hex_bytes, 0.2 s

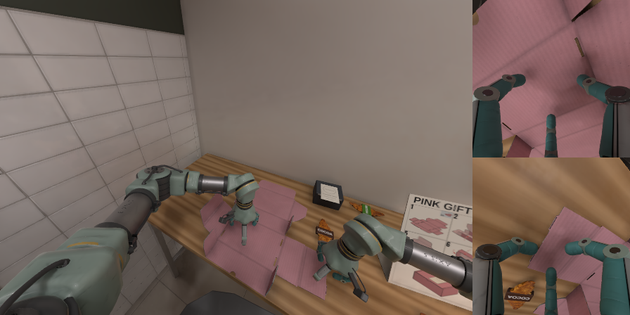R 292 599 250, -12 99 7, -86 -14 49, 46, tips 0 -31 133, 27 16 133, -27 15 133. L 28 594 399, -1 100 0, -87 -1 50, 92, tips 0 54 147, 47 -27 147, -47 -27 146. Base. Camera 1428, 0 53 85, 100 0 0

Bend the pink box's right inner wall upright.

81380B7F9800800800ABD8008008008008008008008008008048077F980080080059E800800800800800800800800800800800800
